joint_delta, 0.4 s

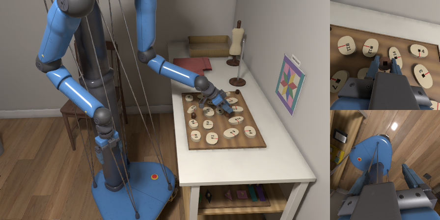R joints 2 -48 108 0 -60 14, 92 -216 812, 0 0 -100, -27 -96 0, 94. L joints 5 -12 88 -29 -38 41, 479 320 866, 61 36 -71, 50 -87 0, 33. Torso joints 832. Base. Camera 758 -839 1683, -41 70 -58, 87 49 -3

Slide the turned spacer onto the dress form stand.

R496500500500500504500 L600477652643416292494 B500500500
